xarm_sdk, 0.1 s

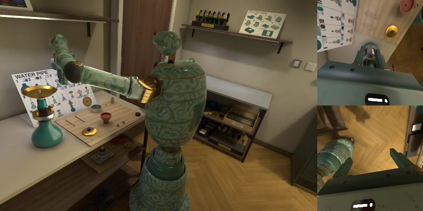R 192 -569 175, 0 0 -100, 0 -100 0, 110. L 565 364 311, 1 0 -100, -100 -5 -1, 30. Base. Camera -384 918 716, 44 -78 -44, -83 -54 13
right.set_servo_cartesian([191.7, -568.5, 174.6, -180.0, 0.1, 0.0])
right.set_gripper_position(850)
left.set_servo_cartesian([564.5, 363.7, 311.2, -179.5, 0.1, -87.1])
left.set_gripper_position(235)
base.move(0.0, 0.0, 0.0)

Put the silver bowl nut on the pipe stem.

right.set_servo_cartesian([191.6, -568.3, 174.8, -180.0, 0.0, 0.0])
left.set_servo_cartesian([554.3, 401.2, 338.6, -179.6, 0.1, -78.7])
left.set_gripper_position(2)
base.move(0.1, -0.2, 0.0)
